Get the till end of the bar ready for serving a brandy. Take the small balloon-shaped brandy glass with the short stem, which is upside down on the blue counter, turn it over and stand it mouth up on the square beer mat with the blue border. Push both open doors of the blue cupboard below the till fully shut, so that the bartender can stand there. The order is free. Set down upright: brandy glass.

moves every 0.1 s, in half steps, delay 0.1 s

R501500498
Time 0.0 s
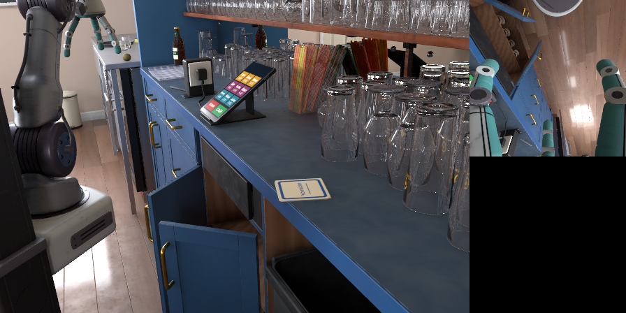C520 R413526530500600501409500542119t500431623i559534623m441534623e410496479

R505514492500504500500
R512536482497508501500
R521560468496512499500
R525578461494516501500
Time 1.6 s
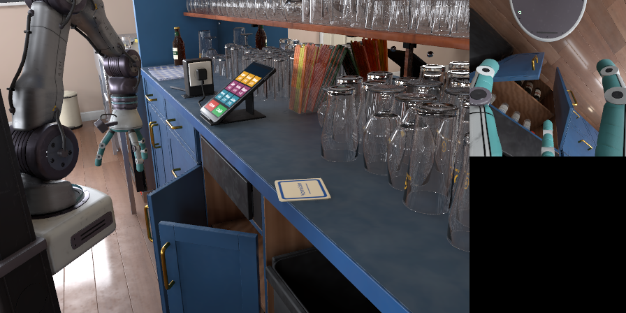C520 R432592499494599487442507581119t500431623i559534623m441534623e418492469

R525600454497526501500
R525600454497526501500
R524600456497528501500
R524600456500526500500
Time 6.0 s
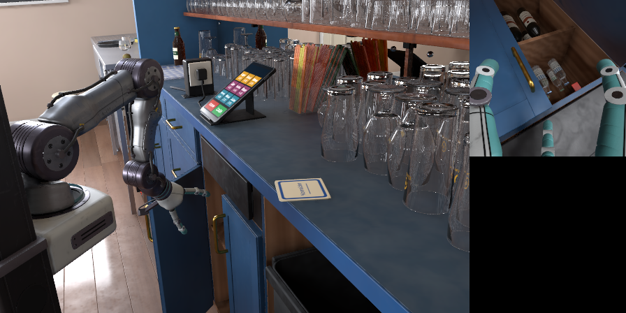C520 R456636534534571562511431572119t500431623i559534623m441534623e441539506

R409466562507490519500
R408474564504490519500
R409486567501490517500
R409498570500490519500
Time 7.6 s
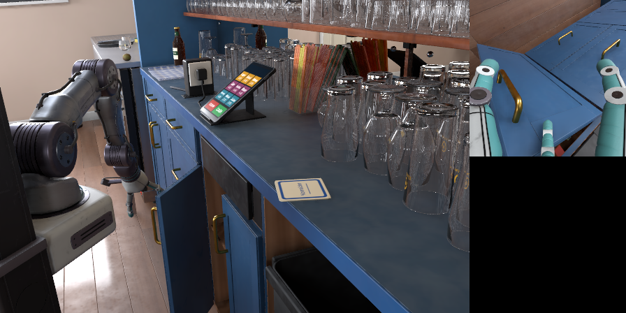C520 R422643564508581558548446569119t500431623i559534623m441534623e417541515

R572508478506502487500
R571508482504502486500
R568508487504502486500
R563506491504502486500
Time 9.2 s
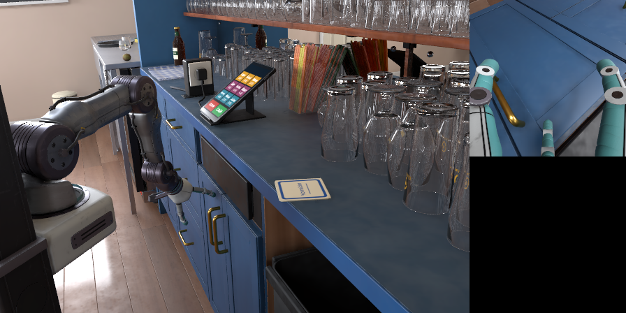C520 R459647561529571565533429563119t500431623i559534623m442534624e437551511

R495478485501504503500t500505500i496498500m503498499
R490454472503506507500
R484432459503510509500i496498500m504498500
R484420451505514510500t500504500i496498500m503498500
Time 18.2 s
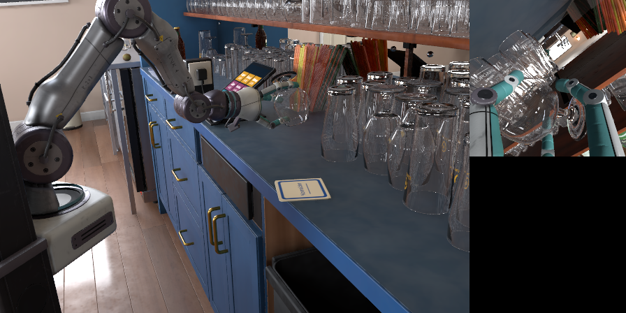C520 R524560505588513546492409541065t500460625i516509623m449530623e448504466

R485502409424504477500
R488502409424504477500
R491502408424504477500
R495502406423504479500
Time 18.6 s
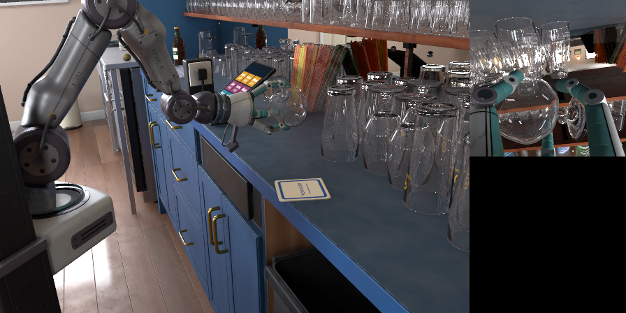C520 R521561487592519535481445581065t500460625i516509623m449530623e444499459

R496502407422504480500
R499502406423504483500
R502504408423506483500
R506504411423506483500
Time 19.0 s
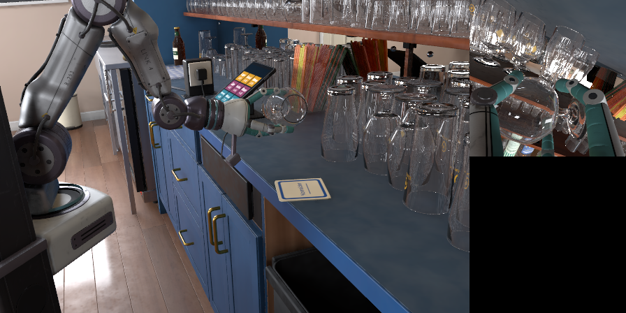C520 R520561469596521521479498598065t500460625i516509623m449530623e443497452

R508506412422506485500
R508506414423506486500
R509510420423506486500
R510514426422506485500
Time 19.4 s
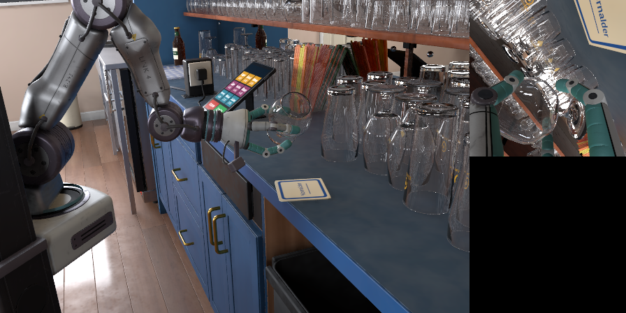C520 R522562452598517506485552584065t500460625i516509623m449530623e445498447

R510518433424506484500
R510520444429506485500
R508522458436506484500
R507522471448504485500
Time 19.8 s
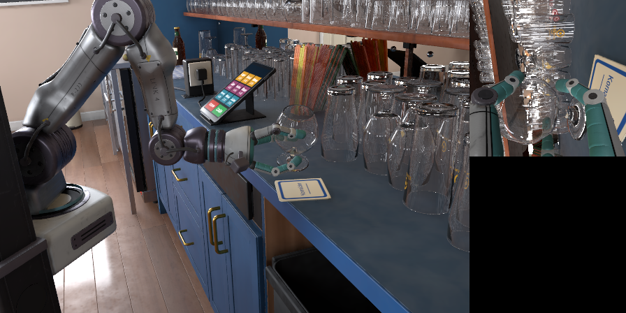C520 R524566439600506496496588547065t500461625i516509623m448530623e455505442

R504518483462504489500
R501510491478502493500
hold
hold
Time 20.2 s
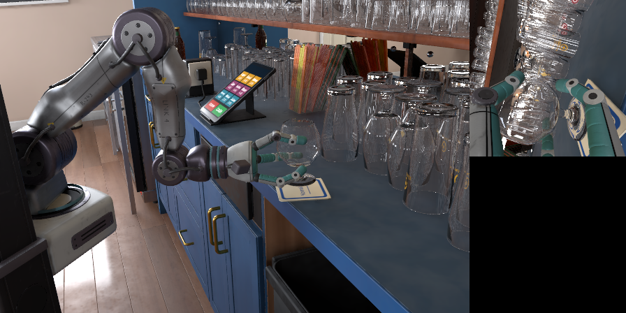C520 R525569436600498493504597525065t500461625i516509623m448530623e462512440

R499500502
R499502502502500501500
R503510502501500503500
R506518502
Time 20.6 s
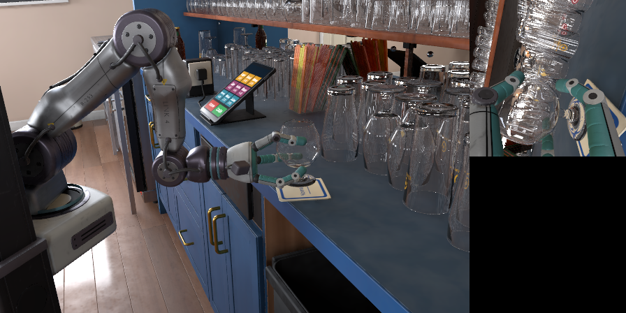C520 R525569436600498493504597526065t500461625i516509623m448530623e463513440

R504520501499500502500
R502518501499500502500
R500512500
R499510502
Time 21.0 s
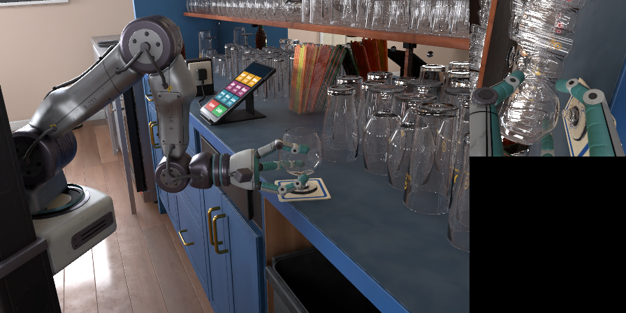C520 R526573436600499493502597525065t500461625i516509623m448530623e465516440

R499506502
hold
hold
R499504502499500502500t500481498i508505500m497502501
Rt500486499m499501501
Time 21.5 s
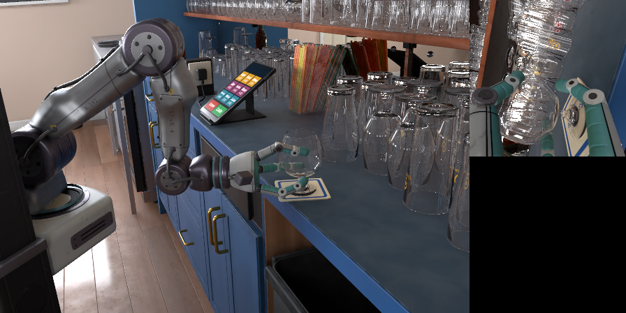C520 R525574436600499493503597526065t500461625i516509623m448530623e466517440

Rt500480497i508505500
Rt500489499i509505500m497502500
Rt500495500i510506500m496502499
Rt500499502m496503500
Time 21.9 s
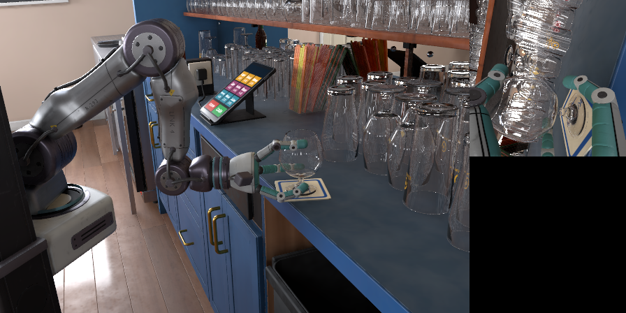C520 R525574436600500493502597525088t500441623i526515623m445532624e466517440

Rt500499501m495503499
Rt500497501
Rt500495500m496502499
Rt500495499
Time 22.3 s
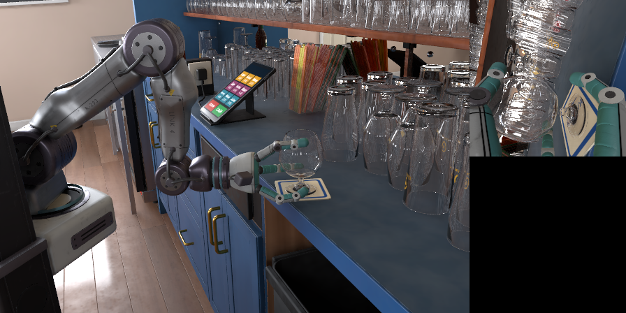C520 R525574436600500493502597525098t500439625i532519623m440535623e466517440

Rt500494498
Rt500494498
hold
hold
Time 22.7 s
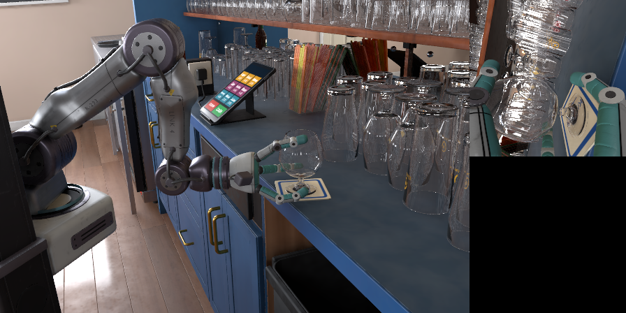C520 R525574436600500493502597525105t500432623i532519623m438536622e466517440

R502500501
Rt500501500
R501500503
hold
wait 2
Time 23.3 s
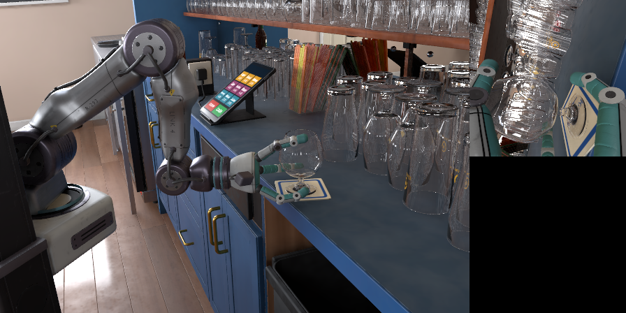C520 R526574436600500493502597525105t500431623i532519623m438536622e466517440

R487494506502500518500
R476486511505498537500
R465474513505498547500
R458464513507498548500
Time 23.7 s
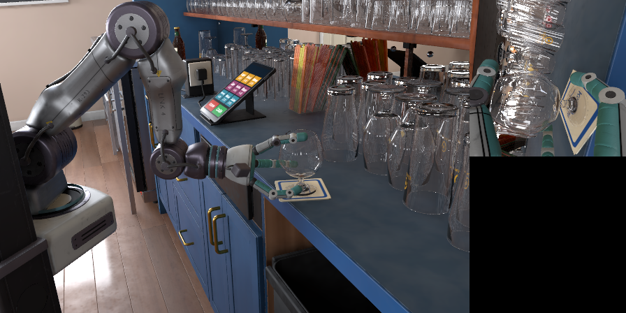C520 R523573437599516494486595527105t500432623i532519623m438536622e460510440

R451454509507500548500
R446446505507502545500
R438444500506504538500
R432448498506504528500
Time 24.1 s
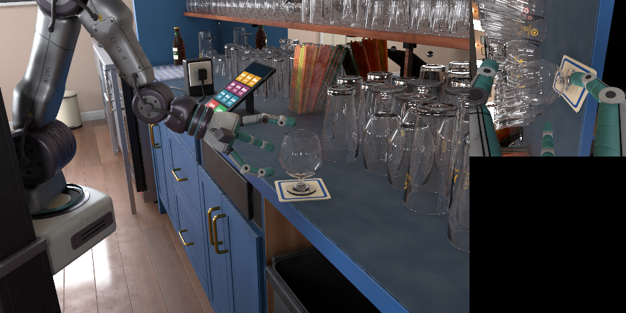C520 R513564439589545496458585531105t500431623i532519623m438536622e433492443

R438462496504504519500
R453476495502504511500
R475490498
hold
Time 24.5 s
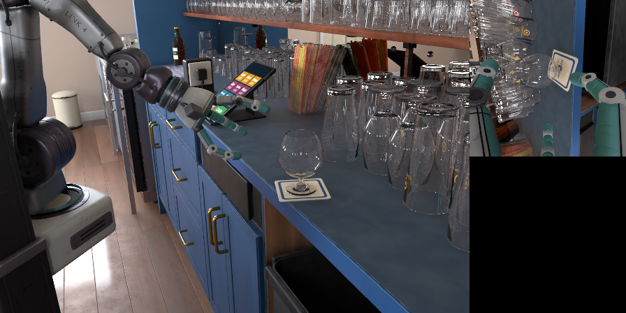C520 R501557438583555494450579535105t500431623i532519623m438536622e412487444

R502500501
hold
hold
hold
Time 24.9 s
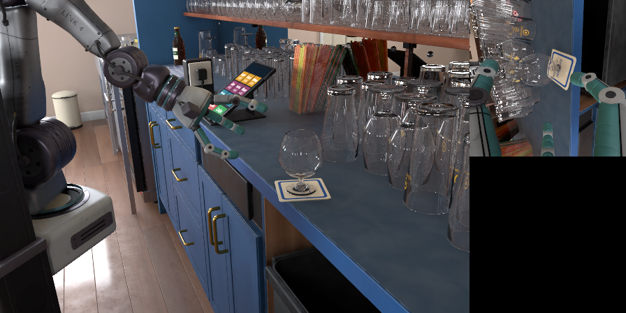C520 R500557438583555495450579535105t500431623i532519623m438536622e410487444

hold
hold
hold
hold
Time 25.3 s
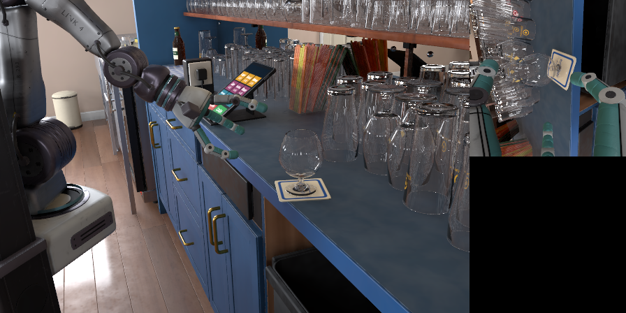C520 R500557438583555495450579535105t500431623i532519623m438536622e410487444

hold
hold
hold
hold
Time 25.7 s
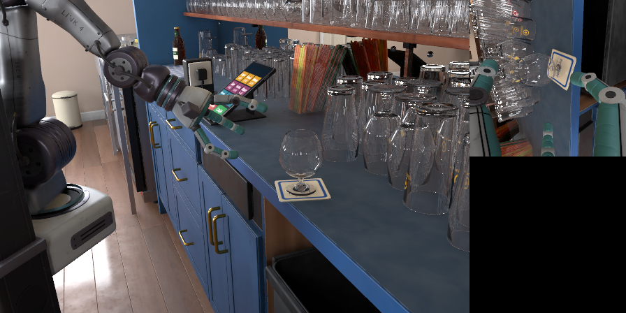C520 R500557438583555495450579535105t500431623i532519623m438536622e410487444

done
